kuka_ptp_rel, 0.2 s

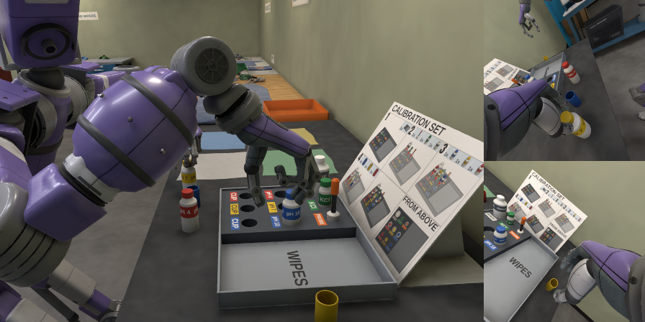R joints 96 59 -34 98 69 -91 17, 562 -324 233, 0 0 -100, 99 17 0, 44, tips 15 17 124, 24 76 125, 6 76 125, -10 40 66. L joints 107 83 -79 137 97 -54 -16, 362 185 106, 0 0 -100, -41 91 0, 20, tips 15 -29 125, 24 -64 125, 6 -64 126, -10 -40 59. Torso joints 390. Base. Camera 493 -816 480, 3 93 -36, 100 -4 -3

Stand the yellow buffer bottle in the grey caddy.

R: GRIP(43.5)
L: PTP_REL {A1 1.23, A2 0.01, A3 1.39, A4 0.06, A5 1.78, A6 -1.66, A7 0.39}
L: GRIP(5.7)
